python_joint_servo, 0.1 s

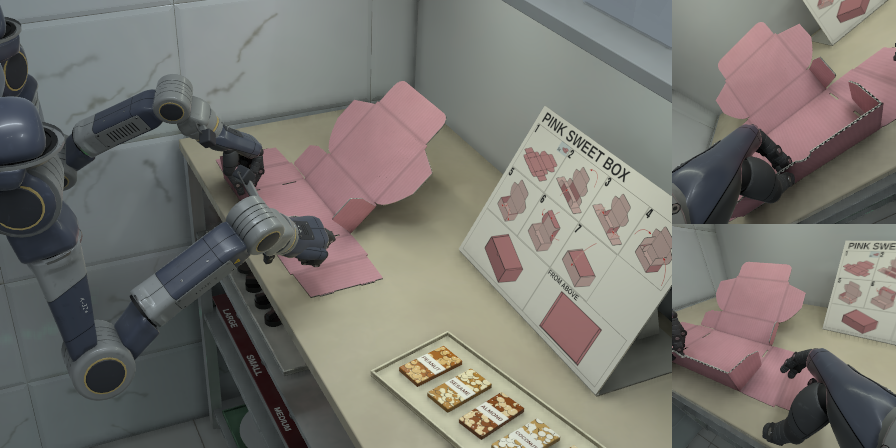R joints 11 15 -15 103 32 -75 15, 498 -62 62, -3 57 -82, 100 8 2, 73, tips 15 3 125, 24 91 125, 6 91 126, -10 40 66, -21 39 59. L joints 51 32 -68 110 14 -84 29, 494 182 56, 3 0 -100, -100 -2 -3, 0, tips 14 -37 124, 24 -48 125, 6 -48 124, -10 -43 56, -22 -42 51. Torso joints 603. Base. Camera 45 -1352 984, 32 78 -54, 92 -38 0
right.servo_j([0.197, 0.258, -0.265, 1.791, 0.556, -1.307, 0.264])
right.gripper.move(0.073)
right.move_thumb(0.015, 0.003, 0.125)
right.move_index(0.024, 0.091, 0.125)
right.move_middle(0.006, 0.091, 0.126)
right.move_ring(-0.010, 0.040, 0.066)
right.move_little(-0.021, 0.039, 0.059)
left.servo_j([0.885, 0.554, -1.193, 1.913, 0.240, -1.470, 0.500])
left.gripper.move(0.000)
left.move_thumb(0.014, -0.037, 0.124)
left.move_index(0.024, -0.048, 0.125)
left.move_middle(0.006, -0.048, 0.124)
left.move_ring(-0.010, -0.043, 0.056)
left.move_little(-0.022, -0.042, 0.051)
torso.move(0.603)
base.move(0.000, 0.000, 0.000)

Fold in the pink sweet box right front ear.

right.servo_j([0.267, 0.207, -0.197, 1.787, 0.671, -1.299, 0.219])
right.move_little(-0.021, 0.039, 0.060)
left.servo_j([0.895, 0.537, -1.210, 1.891, 0.229, -1.450, 0.492])
left.move_thumb(0.022, -0.080, 0.098)
left.move_index(0.017, -0.027, 0.114)
left.move_middle(0.004, -0.029, 0.111)
torso.move(0.602)
